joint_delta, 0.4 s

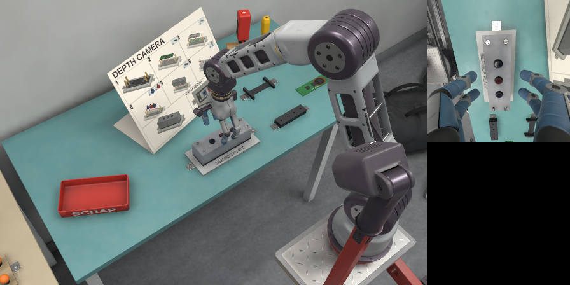R joints -14 22 112 0 45 15, 786 123 108, 1 0 -100, 100 -1 1, 75, tips 19 -45 146, 18 45 146, -18 45 147, -18 -45 146. Torso joints 333. Camera 92 653 1150, 50 -36 -79, -59 -81 0

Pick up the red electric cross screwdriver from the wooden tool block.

R531502455475544403489t500506500i500495500m500495500r500505500
